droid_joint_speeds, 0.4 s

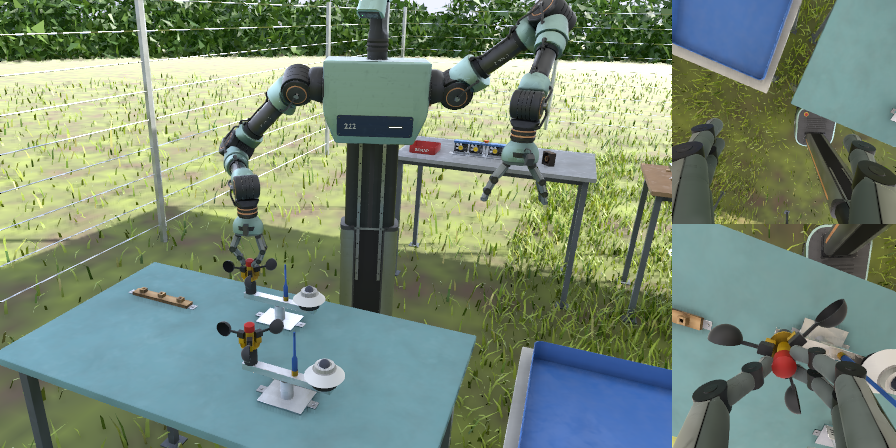R joints -27 43 121 37 -87 -70, 292 -362 181, 0 0 -100, -2 100 0, 16, tips 0 -19 145, 12 14 146, -12 14 146. L joints -21 136 122 121 -49 119, 411 362 452, 0 0 -100, 0 -100 0, 126, tips 0 75 145, 12 -74 147, -12 -74 147. Torso joints 929. Base. Camera 1764 -27 885, -93 -5 -36, -6 100 2

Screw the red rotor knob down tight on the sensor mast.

[0.00, -0.01, 0.00, -0.01, -0.01, 2.13, 0.99, 0.000, -0.005, 0.001, 0.000, 0.002, 0.001, 0.000, 0.002, 0.001, 0.00, 0.00, 0.00, 0.00, 0.00, 0.00, 0.00, 0.000, 0.000, 0.000, 0.000, 0.000, 0.000, 0.000, 0.000, 0.000, 0.000, 0.000, 0.000, 0.000]
